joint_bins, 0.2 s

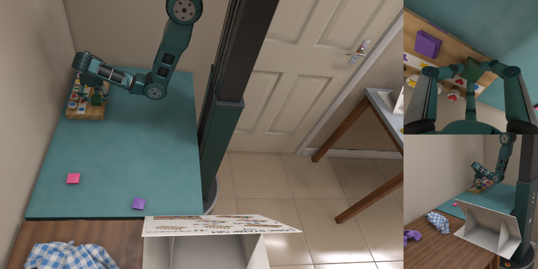R joints 2 7 106 -42 -104 -109, 413 -81 65, 0 0 -100, -6 100 0, 38, tips 0 -23 150, 26 15 152, -25 15 152. Torso joints 709. Base. Camera 129 788 919, -16 -62 -77, -99 5 16

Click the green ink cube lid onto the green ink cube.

128 127 125 129 131 130 40 128 128 128 128 128 128 128 128 128 128 128 128 128
